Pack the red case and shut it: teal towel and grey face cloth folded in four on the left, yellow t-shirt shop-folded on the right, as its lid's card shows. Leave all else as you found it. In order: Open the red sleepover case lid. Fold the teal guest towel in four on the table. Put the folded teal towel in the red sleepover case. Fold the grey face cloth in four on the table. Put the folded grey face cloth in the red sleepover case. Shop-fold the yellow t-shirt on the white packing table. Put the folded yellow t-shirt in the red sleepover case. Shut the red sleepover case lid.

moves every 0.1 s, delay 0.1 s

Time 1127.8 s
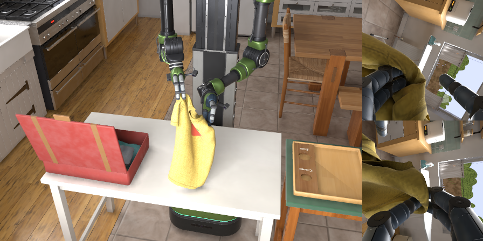C534 R498696582511531406495405468000t500495645i512502647m488503646e482701705 L526723574492534406522409465047t500533645i512469646m488469646e589701689

L501500505t500501500i500498500m500498500
L503500509
L507500515
L511500519500500501500t500501500
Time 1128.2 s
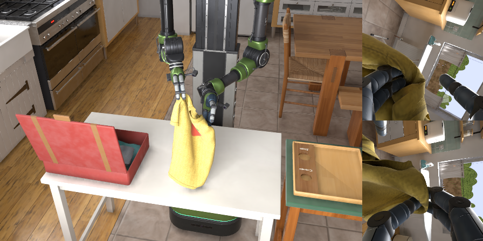C534 R498696582511531406495405468000t500495645i512502647m488503646e482701705 L527723575492534406522409465049t500533645i512467646m488467646e591701690

L514500523
L515500525
L517502526500501501500
L518503525500501502500
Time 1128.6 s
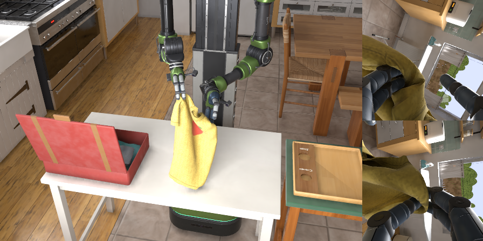C534 R498696582511531406495405469000t500495645i512502647m488503646e482701705 L530723581492534406523409465050t500534645i512467646m488467646e595701693

L519506523499501504500
L520509522498500507500
L520513520498500510500
L520515518497500513500
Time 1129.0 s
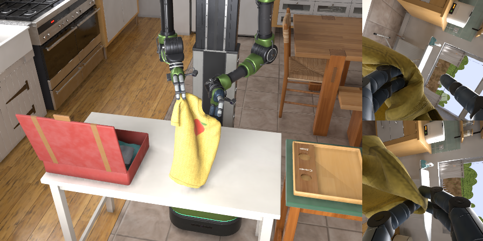C534 R498696582511531406495405468000t500495645i512502647m488503646e482701705 L535725588490534406526410465050t500534645i512467646m488467646e602700698

L519517515497500514500
L519518513497500514500
L516516510497500513500
L512513508498500510500
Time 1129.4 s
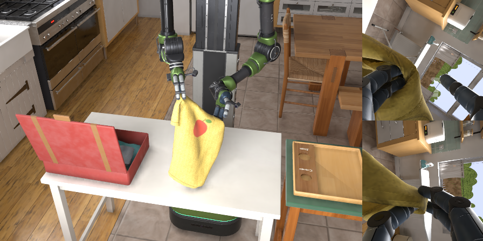C534 R498696582511531406495405468000t500495645i512502647m488503646e482701705 L541730592486529405538413467050t500534645i512467646m488467646e606699702

L507508505
L504504503499500503500
hold
hold
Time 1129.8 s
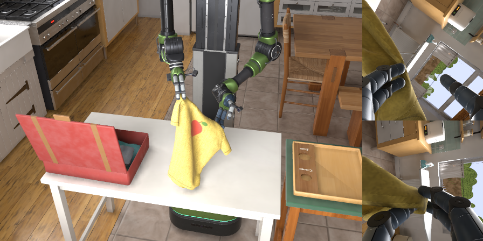C534 R498696582511531406495405468000t500495645i512502647m488503646e482701705 L544733594483526405545416469050t500534645i512467646m488467646e607698703

hold
hold
hold
hold
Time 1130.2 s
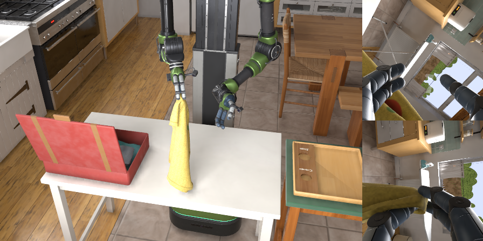C534 R498696582511531406495405468000t500495645i512502647m488503646e482701705 L544733594483526405546416469050t500534645i512467646m488467646e607698703

hold
hold
hold
hold
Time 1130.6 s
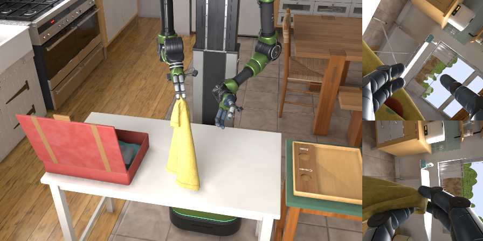C534 R498696582511531406495405468000t500495645i512502647m488503646e482701705 L544733594483526405545416469050t500534645i512467646m488467646e607698703

hold
hold
hold
hold
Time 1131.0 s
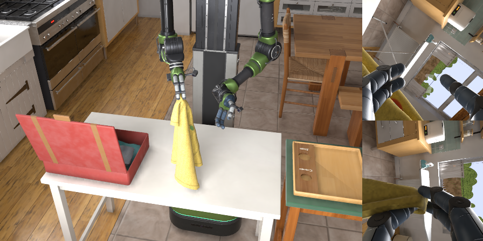C534 R498696582511531406495405468000t500495645i512502647m488503646e482701705 L544733594483526405545416469050t500534645i512467646m488467646e607698703

hold
hold
hold
hold
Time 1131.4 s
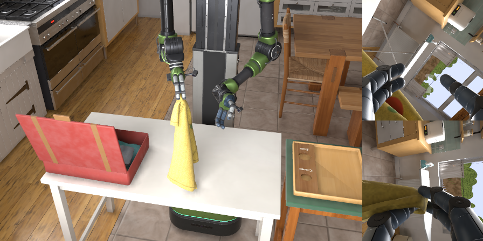C534 R498696582511531406495405468000t500495645i512502647m488503646e482701705 L544733594483526405545416469050t500534645i512467646m488467646e607698703

hold
hold
hold
hold
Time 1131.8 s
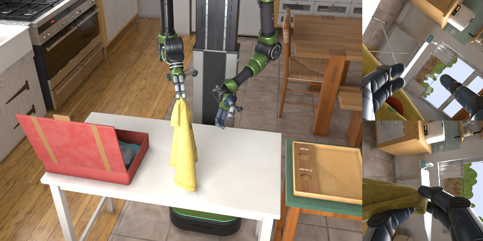C534 R498696582511531406495405468000t500495645i512502647m488503646e482701705 L544733594483526405545416469050t500534645i512467646m488467646e607698703

hold
hold
hold
hold
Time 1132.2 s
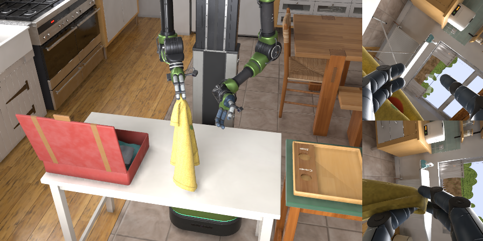C534 R498696582511531406495405468000t500495645i512502647m488503646e482701705 L544733594483526405545416469050t500534645i512467646m488467646e607698703

hold
hold
hold
hold
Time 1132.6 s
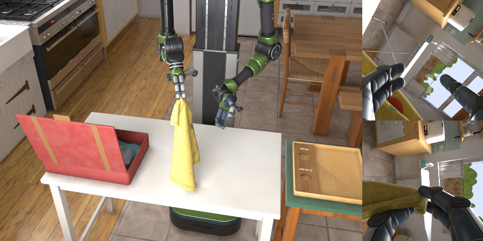C534 R498696582511531406495405468000t500495645i512502647m488503646e482701705 L544733594483526405545416469050t500534645i512467646m488467646e607698703

hold
hold
hold
hold
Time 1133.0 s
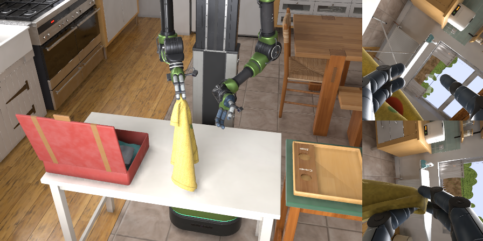C534 R498696582511531406495405468000t500495645i512502647m488503646e482701705 L544733594483526405545416469050t500534645i512467646m488467646e607698703

hold
hold
hold
hold
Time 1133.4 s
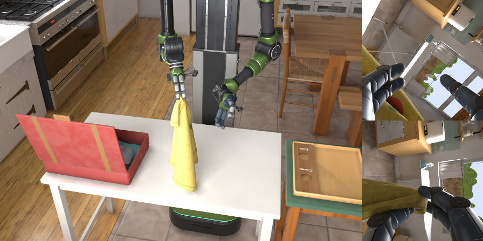C534 R498696582511531406495405468000t500495645i512502647m488503646e482701705 L544733594483526405545416469050t500534645i512467646m488467646e607698703

hold
hold
hold
hold
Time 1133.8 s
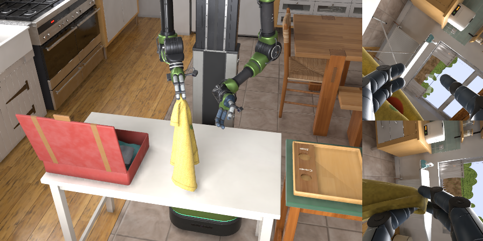C534 R498696582511531406495405468000t500495645i512502647m488503646e482701705 L544733594483526405545416469050t500534645i512467646m488467646e607698703

hold
hold
hold
hold
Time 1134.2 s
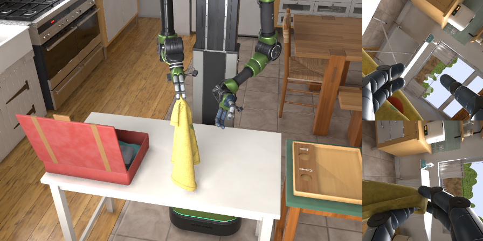C534 R498696582511531406495405468000t500495645i512502647m488503646e482701705 L544733594483526405545416469050t500534645i512467646m488467646e607698703

hold
hold
hold
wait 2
R501499500500501500500 L500500502500500501500
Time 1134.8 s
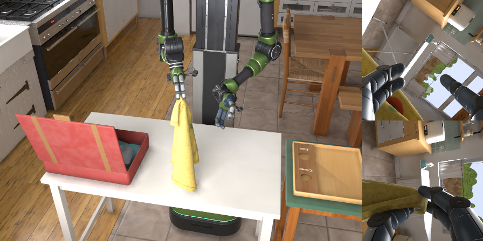C534 R498696582511531406495405468000t500495645i512502647m488503646e482701705 L544733594483526405545416469050t500534645i512467646m488467646e607698703

R502498499500503500500 L500501502501499503500
R504497497500505500500 L500503503501499505500
R506497495501507500500 L501505503501498507500
R508496493501510500500 L502507503502498509500
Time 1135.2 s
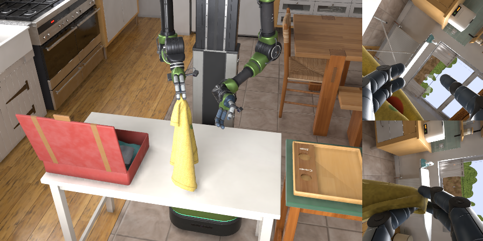C534 R498695581509531405494405468000t500495645i512502647m488503646e482701705 L544734594483526405547418469050t500534645i512467646m488467646e607698702

R510496491501512500500 L502508504502498510500
R511495490501514500500 L502509504503497511500
R512495490501514499500 L502510504503497512500
R513495490501515499500 L501510504503497513500
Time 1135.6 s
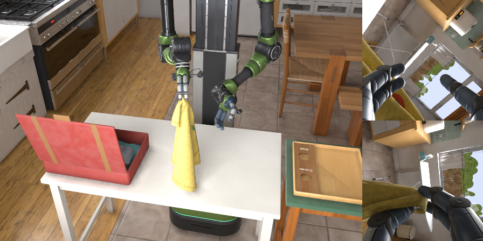C534 R501694578497532405490406468000t500495645i512502647m488503646e484700699 L545736595482526405557424468050t500534645i512467646m488467646e606699701

R513495490501515499500 L501510504502497513500
R513496490501515500500 L501510504502497512500
R512496490501515500500 L501510503502497512500
R513496491501514499500 L500510503503497512500
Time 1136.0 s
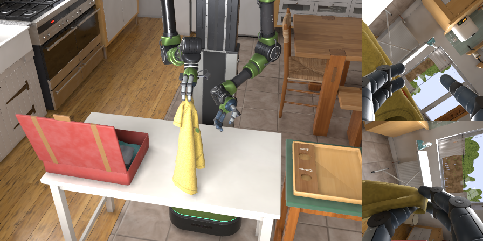C534 R504693575482533407484406469000t500495644i512502647m488503646e488699692 L545740596482526405568433469050t500534645i512467646m488467646e606699700

R513497491501514499500t500528481 L500509503503497512500
R513497491501514499500 L500509503503497512500
R513497491501515499500 L500510503503498512500
R513497492501515499500 L500510502502498512500
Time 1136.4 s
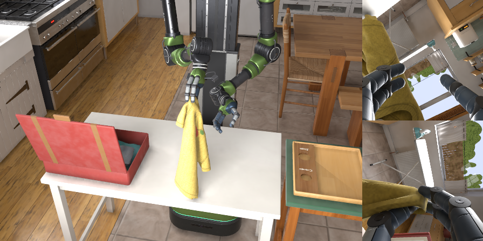C534 R508693572471535411480407471000t500495644i512502647m488503645e491697687 L545742597481526405576442469050t500534645i512467646m488467646e605699700

R514498492501515500500 L501510502502498511500
R514498492501515500500 L500510502502497511500
R514499493501515499500 L500510502502497511500
R514499493501515499500 L499510501503497511500
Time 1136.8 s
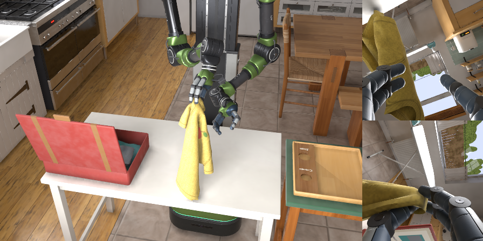C534 R511692569457536417475407473000t500495644i512502647m488503645e497694680 L545746597480526406583453470050t500534645i512467646m488467646e604699699

R514499493501514499500 L499510501503498511500
R514499493501514499500 L499509501502498511500
R514499494501514499500 L499509501502498511500
R514500494501515499500 L499509501502498510500
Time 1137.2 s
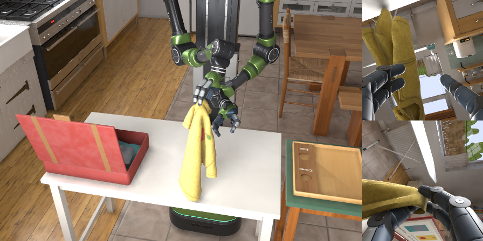C534 R515693566445537425470408476000t500495644i512503647m488503645e503690674 L545749597480526406588464471050t500534645i512467646m488467646e603700698

R514500494501515499500 L498510501502498510500
R514500494501515499500 L498510501502498510500
R514500494501514499500 L498509500502497510500
R514501494501514499500 L498509500502497510500
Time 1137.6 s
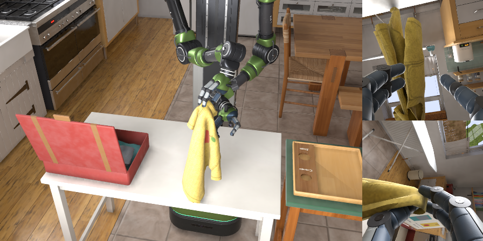C534 R520693564435538435466408480000t500495644i512503647m488502645e508685667 L545752597479526406592474472050t500534645i512467646m488467646e602700697

R514501494501514499500 L498509500503498510500
R514501494501515499500 L497509500503498510500
R514501495501515499500 L497508500502498509500
R514501495501515499500 L497508500502498509500
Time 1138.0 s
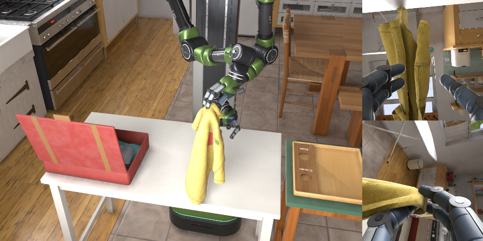C534 R524694562426539446463408485000t500495644i512503647m488502645e514678661 L545755596478526406595485474050t500534645i512467646m488467646e601700697

R513502496501514499500 L497508500502498509500
R512502496501513499500 L497508500502498508500
R510502497501511499500 L497506500502498507500
R508501498501509499500 L498505500501499505500
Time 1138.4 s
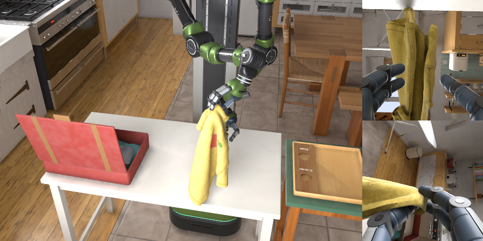C534 R528694561418540458460409490000t500495644i512503647m488502645e520670654 L544758596478526406597495476050t500534645i512467646m488467646e600700696

R506500500500506499500 L498503500501499504500
R503500501500504500500
hold
R500499502500501500500 L499500501
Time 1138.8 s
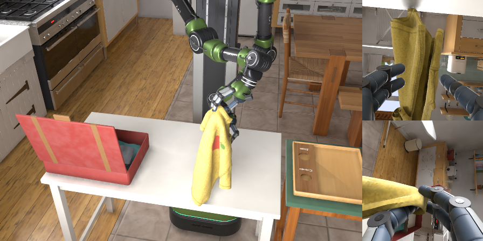C534 R530695560416541465459409492000t500495644i512503647m488502645e523664650 L543759596478526406597500477050t500534645i512467646m488467646e599701695

hold
hold
R499499501
hold
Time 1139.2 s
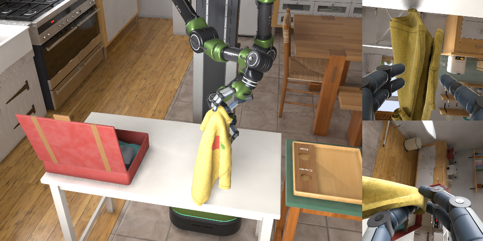C534 R530695560415541466459409493000t500495644i512503647m488502645e523663650 L543759596478526406597500477050t500534645i512467646m488467646e599701695

hold
hold
hold
hold
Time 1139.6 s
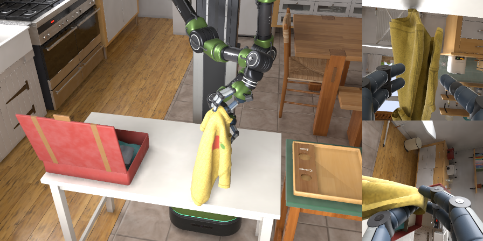C534 R530695560415541466459409493000t500495644i512503647m488502645e523663650 L543759596478526406597500477050t500534645i512467646m488467646e599701695

R498499502
hold
L498499501
R498499502
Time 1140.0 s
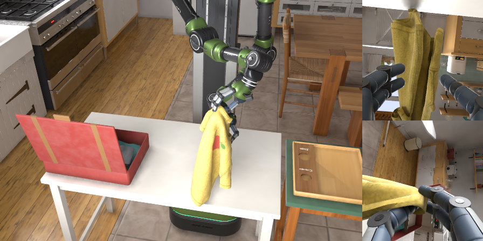C534 R530695560415541466459409493000t500495644i512503647m488502645e523663650 L543759596478526406597500477050t500534645i512467646m488467646e599701695

hold
hold
hold
hold
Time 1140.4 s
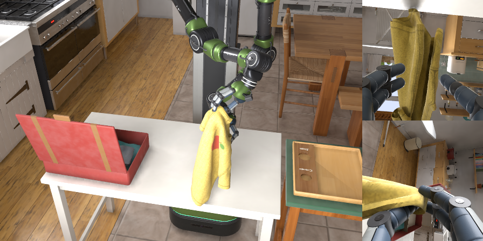C534 R530695560415541466459409493000t500495644i512503647m488502645e523664650 L543759596478526406597500477050t500534645i512467646m488467646e599701695

hold
hold
hold
hold
hold
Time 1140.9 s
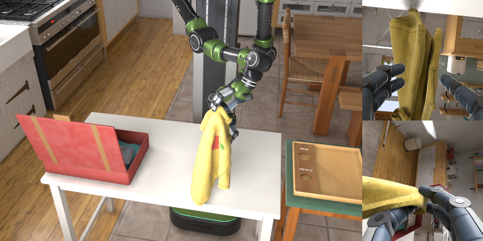C534 R530695560415541466459409493000t500495644i512503647m488502645e523664650 L543759596478526406597500477050t500534645i512467646m488467646e599701695

hold
hold
hold
hold
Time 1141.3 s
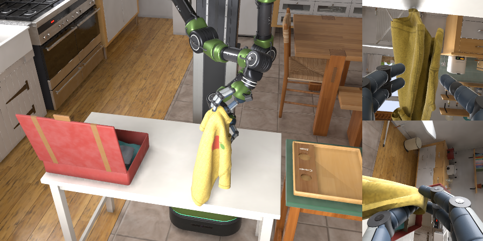C534 R530695560415541466459409493000t500495644i512503647m488502645e523664650 L543759596478526406597500477050t500534645i512467646m488467646e599701695

hold
hold
hold
hold
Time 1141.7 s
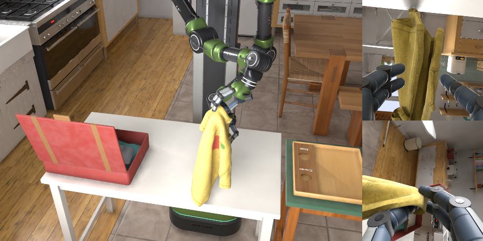C534 R530695560415541466459409493000t500495644i512503647m488502645e523664650 L543759596478526406597500477050t500534645i512467646m488467646e599701695

hold
hold
hold
hold
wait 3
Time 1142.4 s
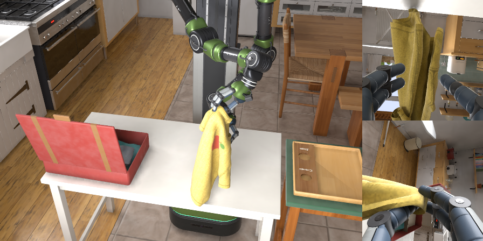C534 R530695560415541466459409493000t500495644i512503647m488502645e523664650 L543759596478526406597500477050t500534645i512467646m488467646e599701695

hold
hold
hold
hold
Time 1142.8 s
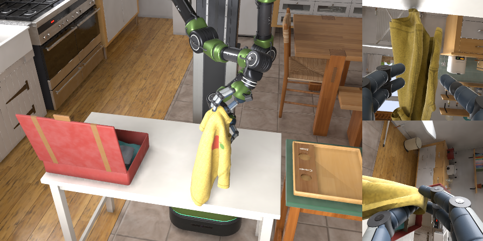C534 R530695560415541466459409493000t500495644i512503647m488502645e523664650 L543759596478526406597500477050t500534645i512467646m488467646e599701695

hold
L503499499
L507499497
L511499495
L514499493
L514499493
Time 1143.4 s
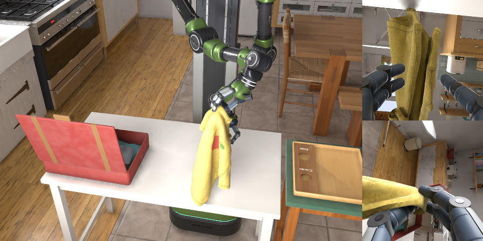C534 R530695560415541466459409493000t500495644i512503647m488502645e523664650 L545759594478526406597500477050t500534645i512467646m488467646e599700696

L513498493
hold
L504499498
hold
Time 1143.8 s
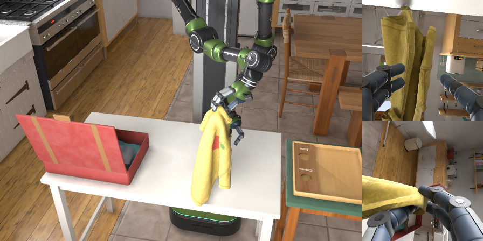C534 R530695560415541466459409493000t500495644i512503647m488502645e523664650 L549759592478526406597500477050t500534645i512467646m488467646e600700698

hold
L500499501
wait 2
L499499496499501500500t500499500i500501500m500501500
L497499489498501500500t500491498i500507499m500506499
L496498480497500500500t500497500i500503500m500503500
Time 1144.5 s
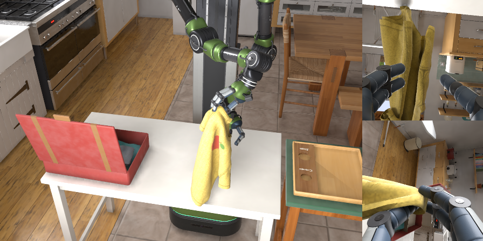C534 R530695560415541466459409493000t500495644i512503647m488502645e523664650 L549759592478526406597500477050t500534645i512467646m488467646e600700698

L495498473497500500500t500492499i500506499m500506499
L495498468496500501500t500483495i500514497m500514497
L494498466496500501500t500502501i500500501m500500501
L495498466496500501500
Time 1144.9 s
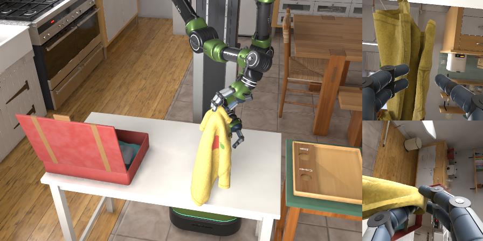C534 R530695560415541466459409493000t500495644i512503647m488502645e523664650 L548759584477523405597500477030t500523643i512475645m488475645e595701694

L495498467496500501500
L496498471i500497500
L496498476497500500500t500501500
L497499485
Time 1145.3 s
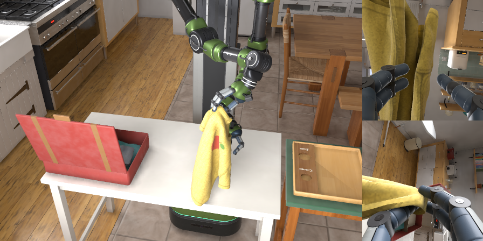C534 R530695560415541466459409493000t500495644i512503647m488502645e523664650 L547758574477519404597500477041t500530646i512472647m488472647e588701688

L498499492499500500500
hold
hold
hold
